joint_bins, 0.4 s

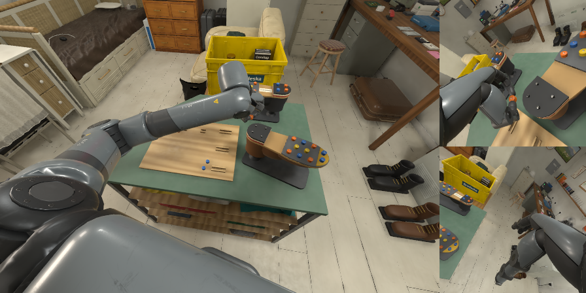R joints 60 91 -12 112 92 -99 38, 505 -335 1281, 0 0 -100, 100 0 0, 96, tips 17 -13 122, 29 106 123, 6 107 125, -18 107 121. L joints 42 46 -44 114 39 -77 42, 595 88 935, 1 1 -100, -94 34 0, 3, tips 17 -31 107, 25 -57 109, 6 -44 65, -13 -42 58. Torso joints 622. Base. Head 21 53. Camera 120 27 1369, 57 22 -79, 36 -93 0

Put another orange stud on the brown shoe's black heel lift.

128 128 128 128 128 128 128 255 128 128 128 128 128 128 128 128 128 128 128 128 128 120 120 126 122 133 126 0 128 128 128 128 128 128 128 128 128 128 128 128 128 128 128 128 128 128
